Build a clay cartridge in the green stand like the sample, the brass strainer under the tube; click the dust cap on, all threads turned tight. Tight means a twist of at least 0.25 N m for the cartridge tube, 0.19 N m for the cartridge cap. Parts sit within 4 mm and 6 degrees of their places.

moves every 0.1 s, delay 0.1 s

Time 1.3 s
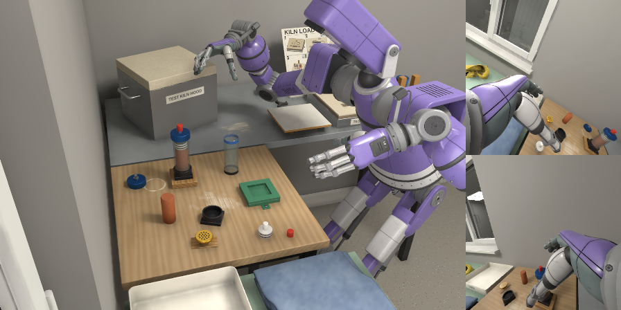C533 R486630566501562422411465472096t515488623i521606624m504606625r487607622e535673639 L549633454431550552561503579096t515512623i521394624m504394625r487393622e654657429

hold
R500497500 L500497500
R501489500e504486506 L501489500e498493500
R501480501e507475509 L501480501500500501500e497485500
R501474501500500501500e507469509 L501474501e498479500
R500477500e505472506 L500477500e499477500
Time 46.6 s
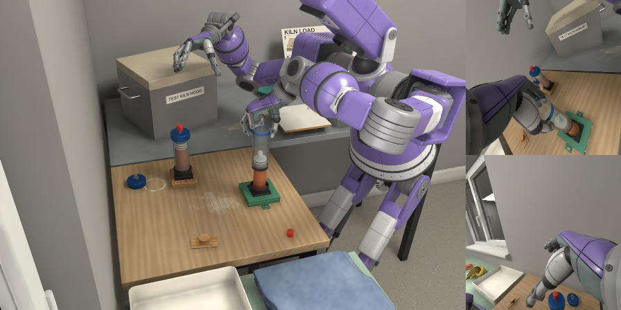C533 R474618544512562422416465459096t515488623i521606624m504606625r487607622e515658628 L517657514498600497594501465040t515482624i523426625m506427625r490458556e574611438

L500527500
L500523500
L500516500
L500510500
L500507500
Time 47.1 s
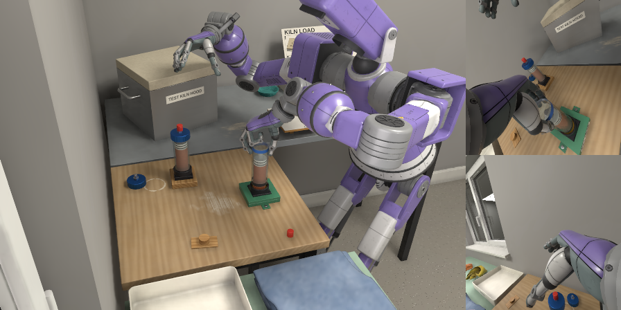C533 R474618544512562422416465459096t515488623i521606624m504606625r487607622e515658628 L517669514498600497594501465040t515482624i523426625m506427625r490458556e573618438

L500506500
L501505500
hold
L500502499
hold
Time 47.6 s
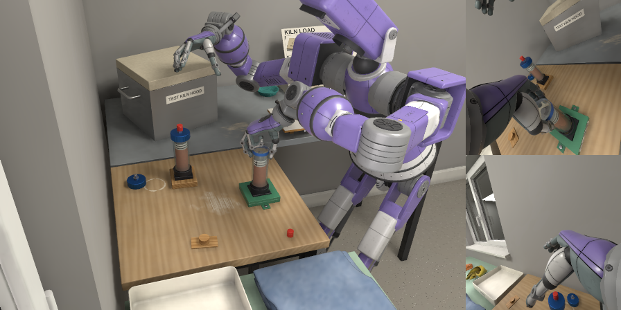C533 R474618544512562422416465459096t515488623i521606624m504606625r487607622e515658628 L517670514498600497594501465040t515482624i523427625m506427625r490458556e573619437

L500502499500502500500
L500502499500513500500t501468491r500499500
L500502500500527499500e510501492
L500502500500537499500e509497494
L500502499500543500500m500518493
L500502499500545500500
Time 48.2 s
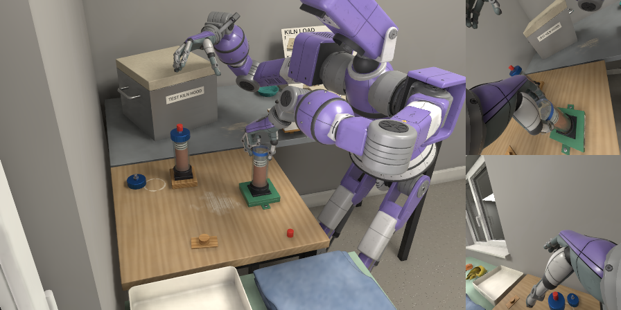C533 R474618544512562422416465459096t515488623i521606624m504606625r487607622e515658628 L517670514498600497573500432040t515482624i523426625m505427625r490457556e576619435

L500502499501547500500
L500502500501548500500
L500502499500550500500
L500502500500552500500e471514526
L500502500500553500500
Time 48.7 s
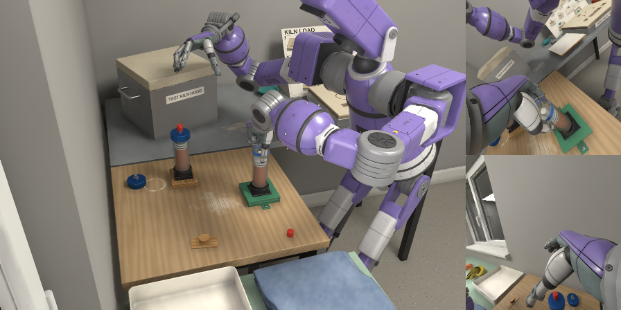C533 R474618544512562422416465459096t515488623i521606624m504606625r487607622e515658628 L517671514496600500497500400040t515482624i523427625m505428625r490457556e568629442

L500502499500554499500e468500536
L500502499500553499500
L500501500500550500500e472493539
L500501500500544500500e479486534
L500501499500533500500
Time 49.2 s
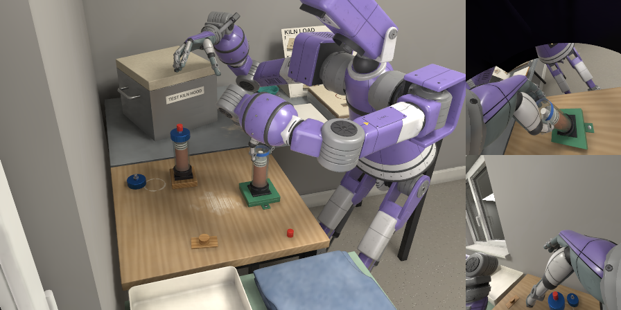C533 R474618544512562423416465459096t515488623i521606624m504606625r487607622e515658628 L517671514498600503420500440040t515482624i523427625m505428625r490457556e553627460

L499501500500518500500e492492515
hold
hold
hold
L500500500t500468491
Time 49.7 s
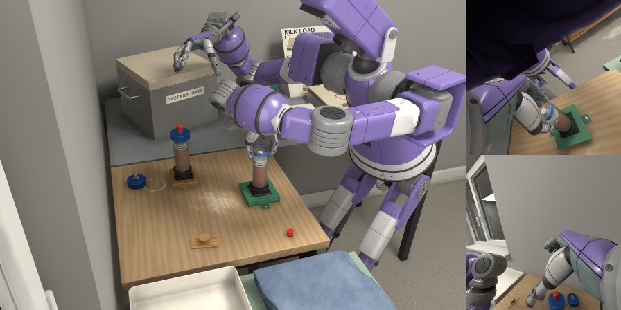C533 R474618544512562422416465459096t515488623i521606624m504606625r487607622e515658628 L517671514499600503408500460040t515482624i523427625m505428625r490457556e552625464

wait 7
L500501500500499500500t500475494i499512497m500514495
L500502500500496500500t500492499i500504500m500505499
L499501500500487499500t500501500i500499500m500499500
L499501500499476499500i500499500m500499500
L499501499499463500500t501501500i499498500m500499500e518500471
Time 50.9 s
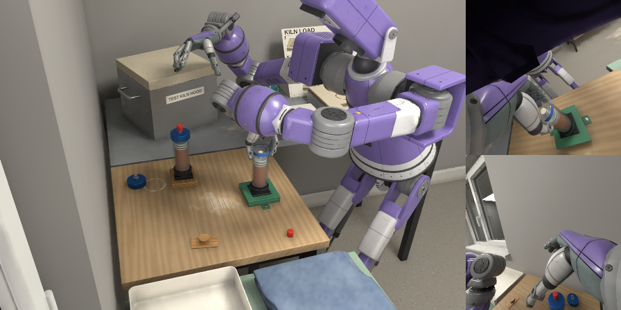C533 R474618544512562422416465459096t515488623i521606624m504606625r487607622e515658628 L517671514499600503414501449044t514484624i524425625m506426625r490457556e553626460

L500501499499454500500t501502500i499498500m500499500
L500499499500450499500t501506500i500495500m500495500r500501502e527496463
L500499499500447499500t500504500i500494500m500494500r500501505
L500499499500447499500t500502500i500497500r500501505e532486467
L500499500500448499500t500499500m501498500r500501505
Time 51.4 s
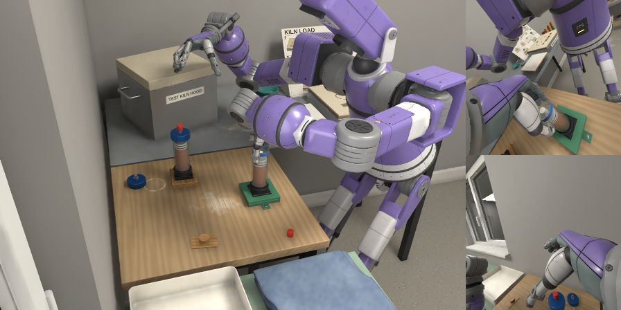C533 R474618544512562422416465459096t515488623i521606624m504606625r487607622e515658628 L517671513499600499481499402055t515489625i523419626m506419625r490458559e567622442

L500499500500449500500m501500500r500501505
Re500501500 L500499500501449500500r500502504e524457490
L500498501501454500500
L501499500501461500500
L501500501501464500500r500500501e505469509
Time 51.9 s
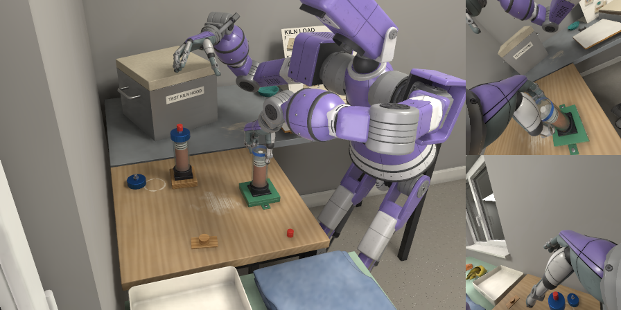C533 R474618544512562422416465459096t515488623i521606624m504606625r487607622e515658628 L517671513500600499562499421054t515488624i523419625m507419625r490460565e577602439

L501500501500463500500e498494504
L500499501500461500500e491513501
L498499500500457501500
L498499500500452501500
L499499501500453500500e474491529
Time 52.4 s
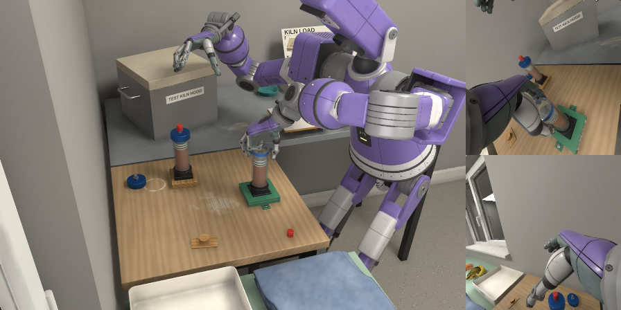C533 R474618544512562422416465459096t515488623i521606624m504606625r487607622e515658628 L518671513500600500598500480054t515488624i523419625m507419625r490460566e572602443

L499499501500456500500
L500499500499467500500
L500500500499483500500
hold
hold
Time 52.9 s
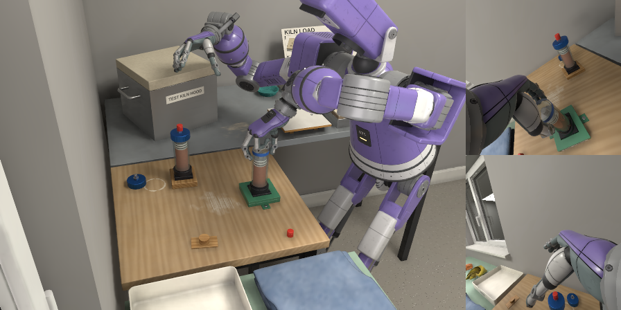C533 R474618544512562422416465459096t515488623i521606624m504606625r487607622e515658628 L517670514500600500594500534054t515488624i523419625m507419625r490460566e564600453

hold
L500500500e499507497
Le497523491
Le495536489
Re500501500 Le494543490
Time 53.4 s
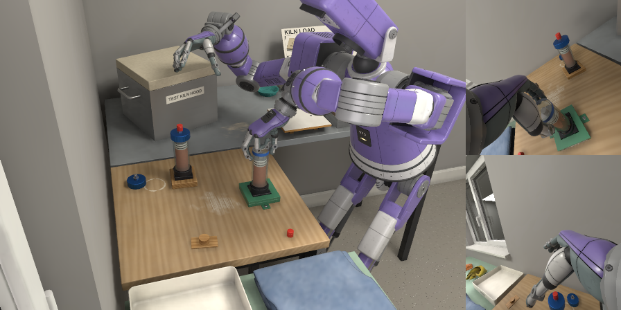C533 R474618544512562422416465459096t515488623i521606624m504606625r487607622e515658628 L517670514500600500594500534054t515488624i523419625m507419625r490460566e563608451

Le495545493
Le496545496
Le497543499
Le497543503
Le498541505
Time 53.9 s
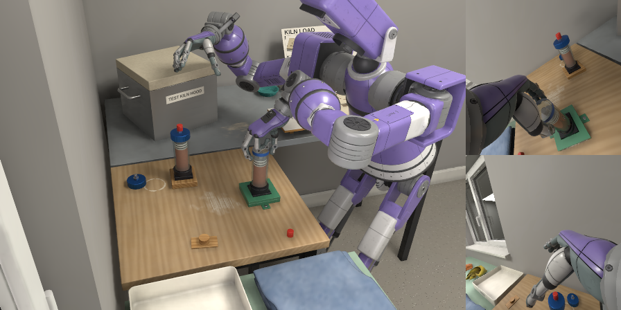C533 R474618544512562422416465459096t515488623i521606624m504606625r487607622e515658628 L517670513500600500594500534054t515488624i523419625m507419625r490460566e561630449

hold
hold
hold
hold
L500500500500501500500t500496500i500504500m500504500
Lt500495500i500505500m500505500e501495498
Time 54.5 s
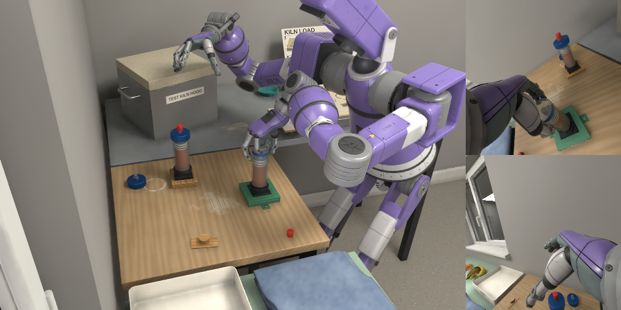C533 R474618544512562422416465459096t515488623i521606624m504606625r487607622e515658628 L517670514500600500594500534052t515487625i523420626m507420625r490460566e561636450

L500500500500501500500t500495500i501505500m500505500e501491497
L500500500500501500500t500496500i500505500m500505500e501490497
L500500500500502500500t500501500i500502500m500505500e502490496
L500500500500502500500t500498500m500501500e502491497
L500500500500504500500t500491499i500504499m500502499r500500498e503494496
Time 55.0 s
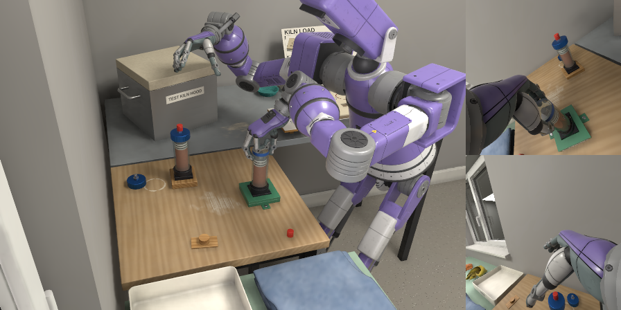C533 R474618544512562422416465459096t515488623i521606624m504606625r487607622e515658628 L517670513500600500595500531045t515485625i524424626m506425626r490460566e561631449

L500501500500508500500t501485498i500506499m500505498r500500497e505498494
L499500500500519500500t500485497i499507499m500506498r500500497
L499500500501531500500t500485497i499508499m500507498r500500497
L500501500501544499500r500500497
L500500500501552500500r500500497e529504475
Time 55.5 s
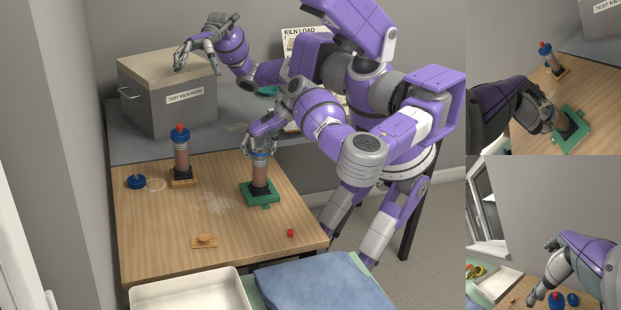C533 R474618544512562422416465459096t515488623i521606624m504606625r487607622e515658628 L517670514501600500599499490042t515482624i524425625m506426625r490460562e569632441

L500500501500556500500r500500497
L500500501501554500500
L500500500501553500500r500499497
L500500500501553500500
L500500501500555500500
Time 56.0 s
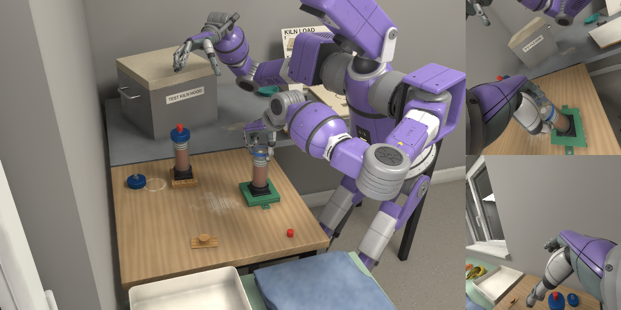C533 R474618544512562422416465459096t515488623i521606624m504606625r487607622e515658628 L517670514500600500549499413042t515482624i524425625m506426625r490459557e574635437

L500500501500556500500r500499499
L501500501500557500500e471502528
L501500501500559500500e467494534
L501500500500560500500r500499499
L501500500500558500500e468486541
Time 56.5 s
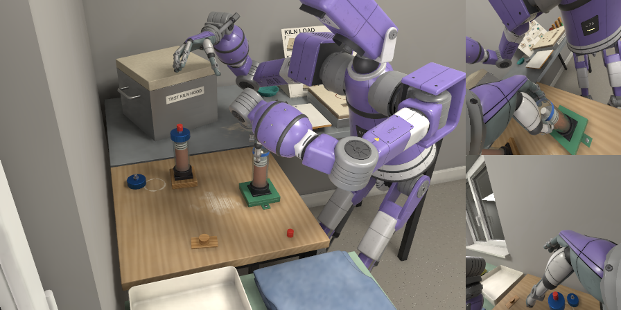C533 R474618544512562423416465459096t515488623i521606624m504606625r487607622e515658628 L517671514500600500452500412042t515482624i524425625m506426625r490458556e559636452

L501499500500553500500e474473537
L501499500499544501500e480467531
L501499500499530501500e490474520
L501499500499514500500
hold
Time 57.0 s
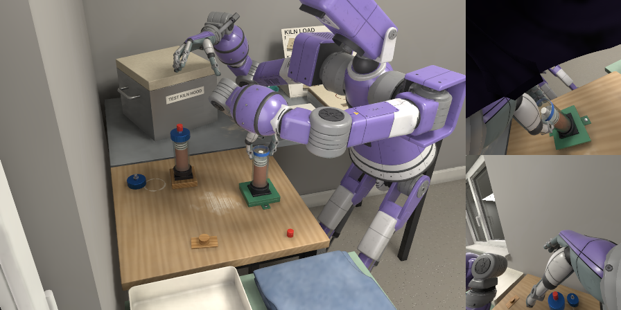C533 R474618544512562422416465459096t515488623i521606624m504606625r487607622e515658628 L518671514500600500408500460042t515482624i524425626m506426625r490457555e551625465

hold
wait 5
L500499500500499500500t500489498i500506499m500505499
L500499499500497500500t500497500i500502500m500501500e502494497
L500499499500487500500t500501500i500499500m500499500e505494490
L500499500500476500500t500501500i500498500m500499500
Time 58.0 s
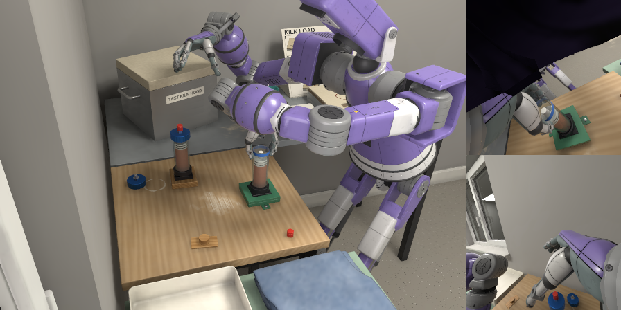C533 R474618544512562422416465459096t515488623i521606624m504606625r487607622e515658628 L517671514500600500410500457044t515483624i524425626m506425625r490457555e552624463

L500499500500463500500t501501500i500498500m500498500e516500471
L500500499500454500500t501502500i500497500m500498500
L500500498500449500500t501504500i500496500m500496500e529496460
L500500499501449500500t500503500r500501503
L500500499500448500500r500502506e533487466
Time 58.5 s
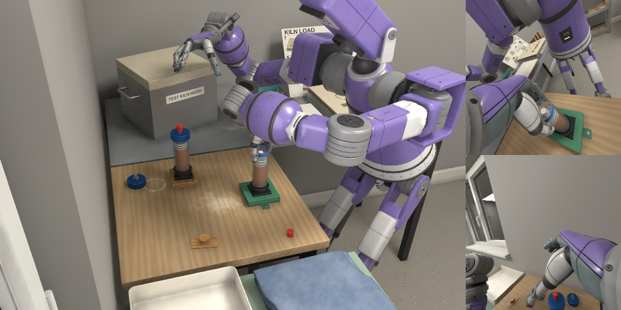C533 R474618544512562422416465459096t515488623i521606624m504606625r487607622e515658628 L517670514500600499462499407052t515487624i524420626m507421625r490457555e564622446

L500501500500449500500m500499500r500502508
L500500500500450501500e529471479
L501500500501452501500r500500504
L501499500501456501500e519455498
L501499500501463500500t500499500r500500502
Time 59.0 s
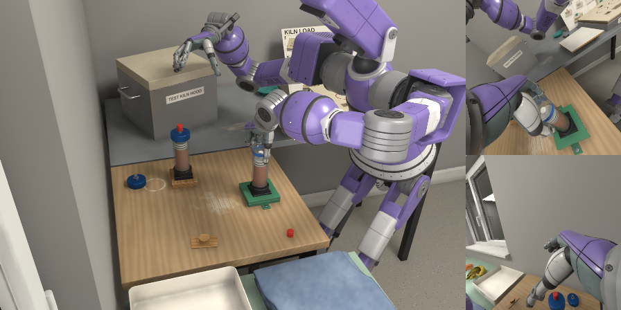C533 R474618544512562422416465459096t515488623i521606624m504606625r487607622e515658628 L517670513500600499547500412054t515488624i524419626m507420625r490459565e577607438

L500500501501465500500
L501501501500464499500e500480509
L501501501500463499500e493506503
L499500500500462500500e488517501
L498499499500457501500
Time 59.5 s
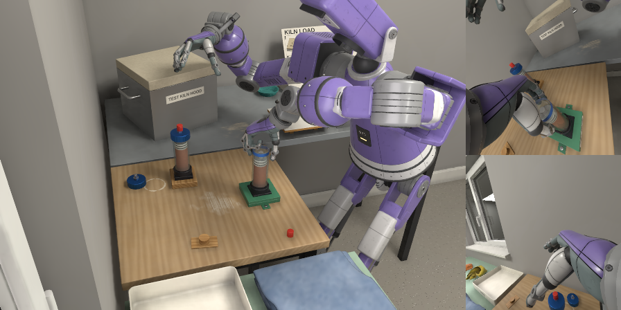C533 R474618544512562422416465459096t515488623i521606624m504606625r487607622e515658628 L518671514501600500591499457053t515487624i524419626m507420625r490460566e575600441

L499499500500452501500
L499500501500454501500
L499500501499461500500e476492530
L500500500499476500500
hold
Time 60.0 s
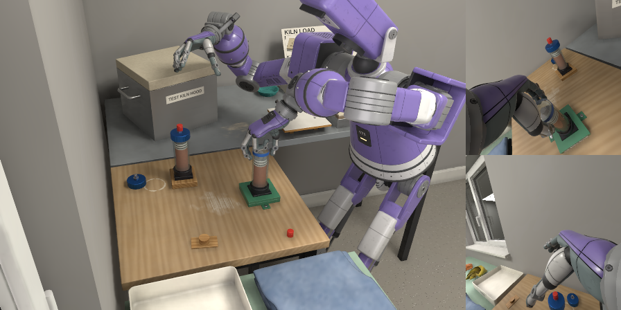C533 R474618544512562423416465459096t515488623i521606624m504606625r487607622e515658628 L517670514500600500595500530053t515487624i524419626m507419625r490460566e565598453

hold
hold
hold
hold
L500501501
hold
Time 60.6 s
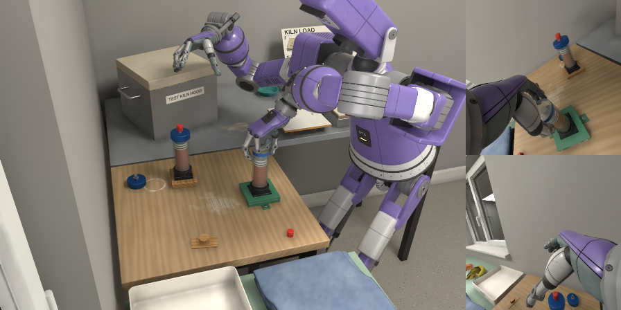C533 R474618544512562422416465459096t515488623i521606624m504606625r487607622e515658628 L518670514500600500594500533053t515487624i524419626m507420625r490460566e564598454

L499501500
hold
hold
Lt500497500i500503500m500503500
Lt500495500i500505500m500505500
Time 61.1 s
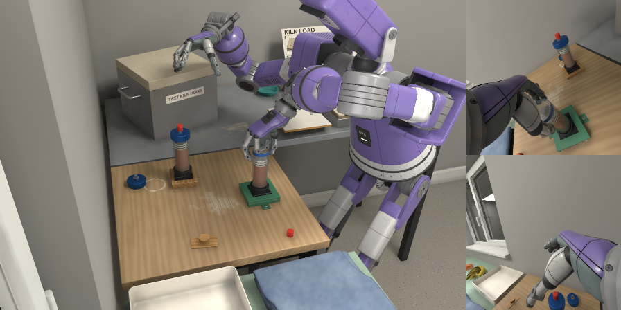C533 R474618544512562422416465459096t515488623i521606624m504606625r487607622e515658628 L517671514500600500594500533052t515487624i524420626m507420625r490460566e564599454

L500500500500501500500t500495500i500505500m500505500
L500500500500502500500t500496500i500506500m500505500
Lt500501500i500506500m500505500
L500500500500502500500t500499500i499501500m500501500
L500500500500504500500t500492499i499502499m500502499r500500499
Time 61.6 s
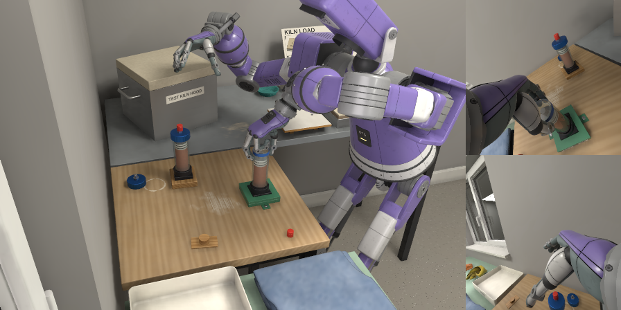C533 R474618544512562422416465459096t515488623i521606624m504606625r487607622e515658628 L517671514500600500595500531045t516485625i524426626m507426626r490460566e564599453

L500500500500508500500t500485498i499504499m500504498r500500497
L500500500500519499500t500484497i499507498m500506498
L500500500501531499500m500507498r500500497e519504477
L500500500501544500500t500485497i500509498m500508498r500500497
L500501500501551500500i500509499e526502475
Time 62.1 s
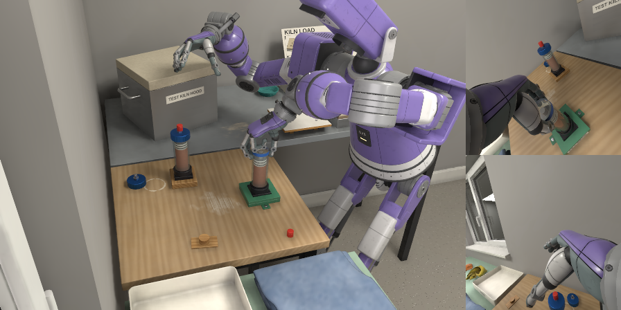C533 R474618544512562422416465459096t515488623i521606624m504606625r487607622e515658628 L517671514501600500599499489042t516482624i524426625m506425625r490459562e571601444

L500500500500549500500r500500497
L500500500500542500500
L500500500501538500500i499508499r500499497
L499500500501539500500e499535488
L500500500501539500500e494552489
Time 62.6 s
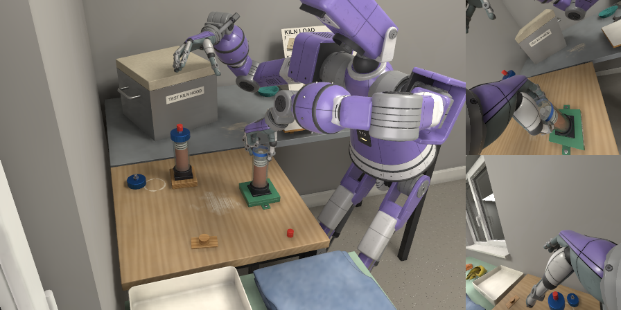C533 R474618544512562422416465459096t515488623i521606624m504606625r487607622e515658628 L517671514500600500564500423042t516483624i524426625m507426625r490459558e577607438

L500500500500542500500r500499498
L500500500500547500500
L500500501500554500500
L500500500500557500500
L500500500500558501500e465509537
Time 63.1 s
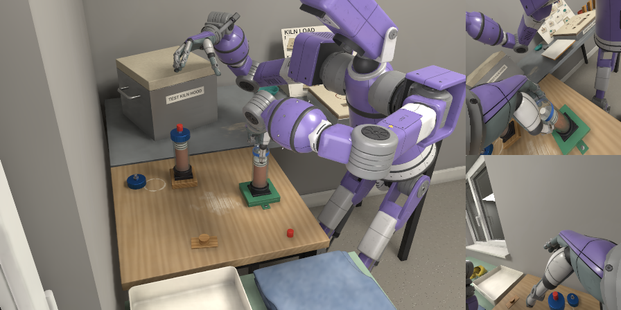C533 R474618544512562423416465459096t515488623i521606624m504606625r487607622e515658628 L517671514501600500483500401042t516483624i524426626m507426625r490458556e566627444

L500500500500558501500
L501500500499558500500e468496545
L501500500499551500500e474487541
L500499500499540500500
L500499500498524501500
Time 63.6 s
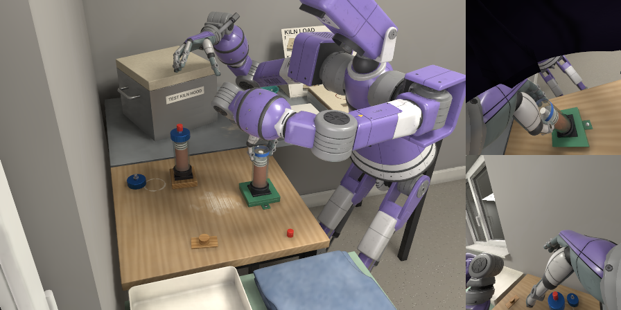C533 R474618544512562422416465459096t515488623i521606624m504606625r487607622e515658628 L518671514501600501412501453042t516483624i524426626m507426625r490458556e552625463

hold
L500500500499502500500
hold
L500499500
hold
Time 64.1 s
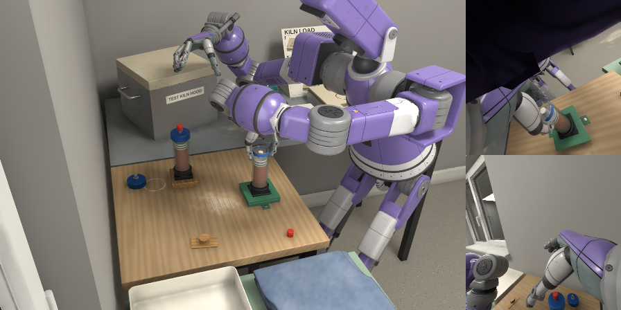C533 R474618544512562422416465459096t515488623i521606624m504606625r487607622e515658628 L518671514500600500408501460042t516483624i524426626m507426625r490458556e551625465

hold
hold
Lt499485497r500499500
L500499500
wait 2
L500499500500499500500t499492499i499504499m500504499
L500499500500497500500t501500500i500501500m500501500
L500499500500487500500t500501500i500499500m500499500e505496490
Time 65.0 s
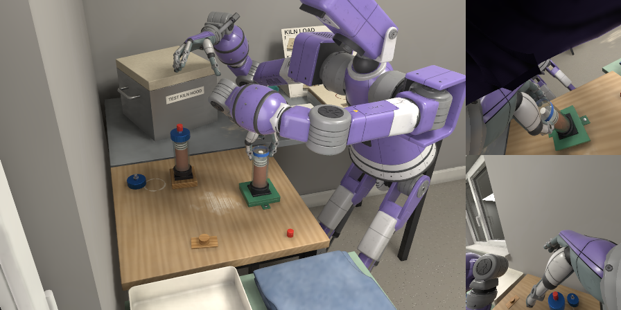C533 R474618544512562422416465459096t515488623i521606624m504606625r487607622e515658628 L518671514500600500409500458043t515484624i524426626m507425625r490457556e551625464

L500499500499476500500t500501500i500498500m500498500
L500499499499463500500t500502500i500498500m500498500
L499500499500454501500t500503500i500497500m500498500e525499462
L500500499500450501500t500503500i500495500m500496500r500502504
L500500499500448500500t500501500r500503506e533492461
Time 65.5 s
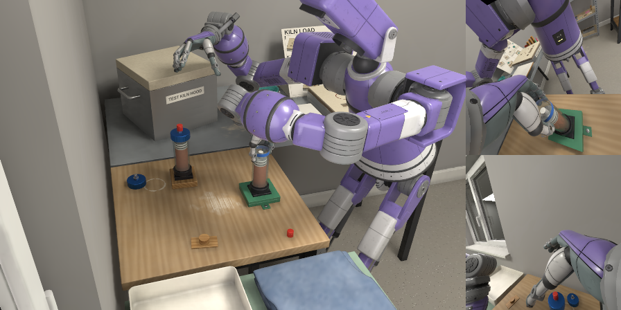C533 R474618544512562422416465459096t515488623i521606624m504606625r487607622e515658628 L517671514500600499454499411051t515487624i524421626m507421626r490457557e560623450

L500501499501448500500r500503507
L500500499501448500500r500501506e532481471
L500500499500449500500i499500500
L501500500500450500500e524455491
L501499501501457501500r500500501e517446504
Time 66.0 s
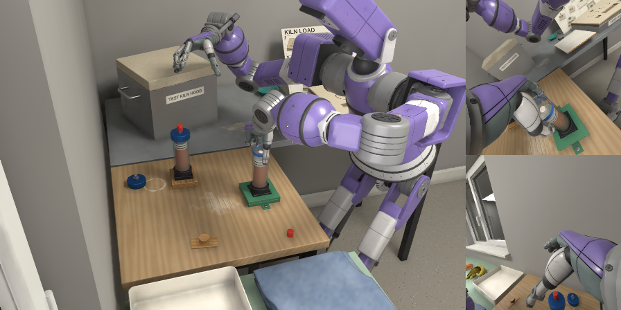C533 R474618544512562422416465459096t515488623i521606624m504606625r487607622e515658628 L517671513501600499543499410053t515487624i524419626m507419626r490460565e575610438

L501499500501463501500
L501500500501465500500e505462515
L501500501500465499500e499488507
L500501501500464500500e493510500
L498500500500461501500
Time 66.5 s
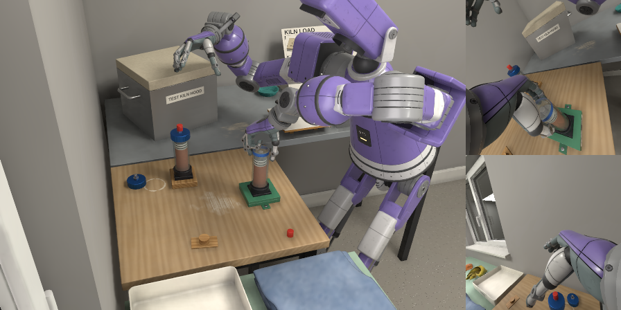C533 R474618544512562422416465459096t515488623i521606624m504606625r487607622e515658628 L518671514501600500588499452053t515487624i523419626m507419626r490460566e577597442

L498499500500456501500
L499499501500452500500
L499499501500454500500
L499499500500461500500e477494531
L500500500499477500500
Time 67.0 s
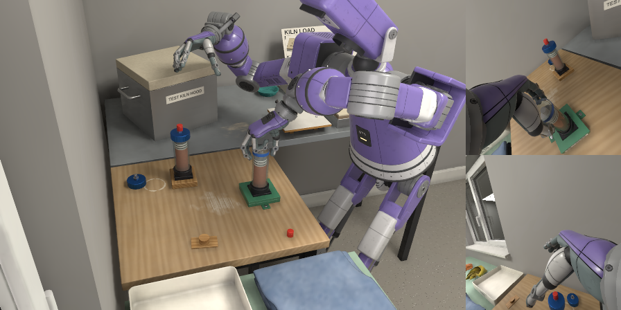C533 R474618544512562422416465459096t515488623i521606624m504606625r487607622e515658628 L518671514500600501596500527053t515487624i523419626m507419626r490460566e566596453

L501500500499492500500
hold
hold
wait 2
L499501500
hold
